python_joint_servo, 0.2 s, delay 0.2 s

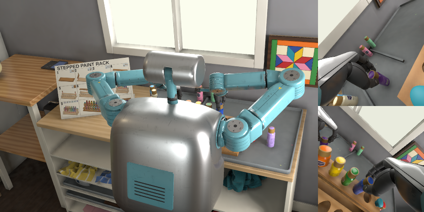R joints 123 33 -94 135 64 -90 104, 461 -78 195, 9 5 -99, 100 0 9, 21, tips 15 27 124, 24 62 126, 7 63 125. L joints 105 55 -94 113 63 -58 46, 569 197 101, -1 -1 -100, -94 35 0, 21, tips 15 -28 125, 24 -64 126, 6 -65 125. Torso joints 179. Base. Camera -887 -479 1082, 75 40 -53, 41 -91 -10
right.servo_j([2.153, 0.582, -1.635, 2.360, 1.117, -1.568, 1.811])
right.gripper.move(0.021)
right.move_thumb(0.015, 0.027, 0.124)
right.move_index(0.024, 0.062, 0.126)
right.move_middle(0.007, 0.063, 0.125)
left.servo_j([1.824, 0.955, -1.637, 1.973, 1.105, -1.021, 0.804])
left.gripper.move(0.021)
left.move_thumb(0.015, -0.028, 0.125)
left.move_index(0.024, -0.064, 0.126)
left.move_middle(0.006, -0.065, 0.125)
torso.move(0.179)
base.move(0.000, 0.000, 0.000)

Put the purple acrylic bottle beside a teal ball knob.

right.servo_j([2.163, 0.540, -1.678, 2.387, 1.069, -1.595, 1.869])
right.gripper.move(0.023)
right.move_thumb(0.015, 0.025, 0.124)
right.move_index(0.024, 0.063, 0.126)
right.move_middle(0.007, 0.064, 0.125)
left.servo_j([1.887, 0.943, -1.641, 1.988, 1.151, -1.056, 0.816])
left.gripper.move(0.006)
left.move_thumb(0.016, -0.040, 0.122)
left.move_index(0.023, -0.057, 0.124)
left.move_middle(0.006, -0.060, 0.123)
